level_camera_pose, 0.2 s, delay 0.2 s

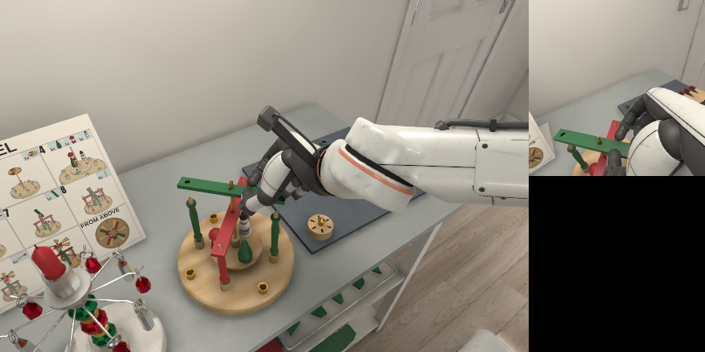R -26 424 411, -62 78 7, 22 9 97, 7, tips 25 46 155, 25 85 157, 9 63 92, -14 60 82, -31 58 74. Base. Camera 644, 1 68 73, 100 -1 0
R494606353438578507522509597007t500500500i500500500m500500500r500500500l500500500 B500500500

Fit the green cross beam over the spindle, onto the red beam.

R493612353438578507522509597000t500505498i501496498r500501499l501500500
